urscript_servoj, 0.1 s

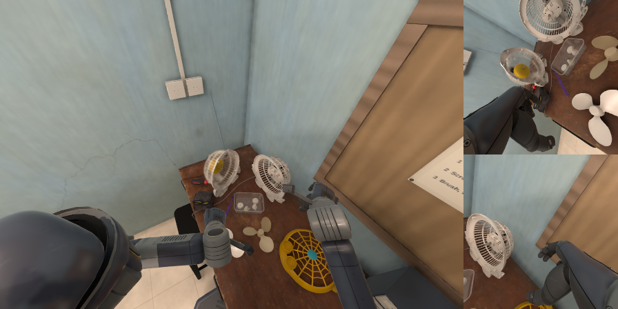R joints 41 18 -69 123 -18 -90 53, 471 -146 276, 29 7 -95, 88 -40 24, 70, tips 15 4 125, 24 89 125, 7 89 126, -10 40 66, -21 39 60. L joints 72 31 -135 123 159 106 -120, 316 171 153, -5 36 -93, -99 -12 0, 47, tips 15 -4 124, 15 -89 126, 7 -44 74, -10 -40 66, -21 -39 59. Torso joints 664. Camera 111 26 779, 68 22 -70, 31 -95 0
servoj([0.7243, 0.3168, -1.2082, 2.1385, -0.3149, -1.5696, 0.9245]) # right
rq_move(70) # right
set_thumb([0.015, 0.004, 0.125]) # right
set_index([0.024, 0.089, 0.125]) # right
set_middle([0.007, 0.089, 0.126]) # right
set_ring([-0.010, 0.040, 0.066]) # right
set_little([-0.021, 0.039, 0.060]) # right
servoj([1.2652, 0.5431, -2.3475, 2.1461, 2.7812, 1.8441, -2.0883]) # left
rq_move(130) # left
set_thumb([0.015, -0.004, 0.124]) # left
set_index([0.015, -0.089, 0.126]) # left
set_middle([0.007, -0.044, 0.074]) # left
set_ring([-0.010, -0.040, 0.066]) # left
set_little([-0.021, -0.039, 0.059]) # left
set_torso([0.664])

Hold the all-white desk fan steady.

servoj([0.7208, 0.3214, -1.2054, 2.1388, -0.3119, -1.5739, 0.9257]) # right
rq_move(71) # right
set_ring([-0.010, 0.040, 0.065]) # right
servoj([1.3713, 0.5592, -2.3380, 2.2303, 2.7858, 1.8452, -2.1972]) # left
set_thumb([0.015, -0.005, 0.125]) # left
set_middle([0.007, -0.043, 0.073]) # left
set_little([-0.021, -0.040, 0.059]) # left
set_torso([0.663])
